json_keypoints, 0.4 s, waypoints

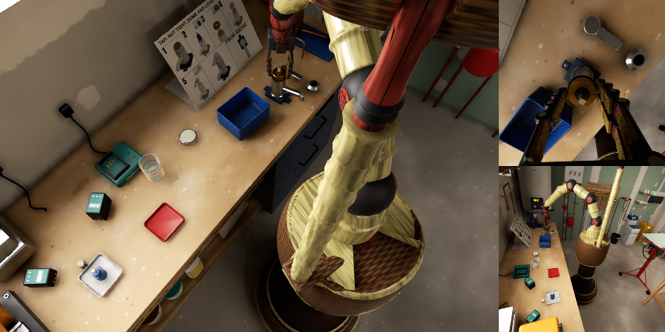R 635 -166 1038, -1 1 -100, -53 -85 0, 53. Base. Camera -136 375 2048, 42 -22 -88, -50 -87 -2
{"arm": {"points": [636.7, -167.1, 1158.2, 654.4, -135.5, 1038.2, 615.6, -197.0, 1038.3]}, "base": [0.0, 0.0, 0.000]}

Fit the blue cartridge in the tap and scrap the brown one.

{"arm": {"points": [636.5, -167.8, 1158.0, 669.3, -145.9, 1037.8, 601.0, -187.4, 1038.2]}, "base": [-0.1, 0.0, 0.000]}
